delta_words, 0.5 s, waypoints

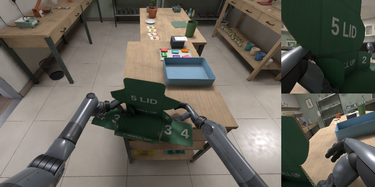R 180 604 397, -82 52 24, 20 -12 97, 59, tips 16 11 123, 27 86 125, 6 86 124, -16 86 121. L -43 627 435, 80 57 -15, -52 55 -66, 54, tips 19 -13 120, 27 -83 125, 6 -83 125, -16 -83 121. Base. Head 0 49. Camera 1438, 0 75 66, 100 0 0

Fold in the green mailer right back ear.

R left 28 down 5 near 14 tipnear 1 ccw 1 tipleft 5 open 14t502488500i500503500m500503500r500502500 L down 13 away 1 tipaway 1 open 12t482512498i500500500m500500500r500500500 B500500500
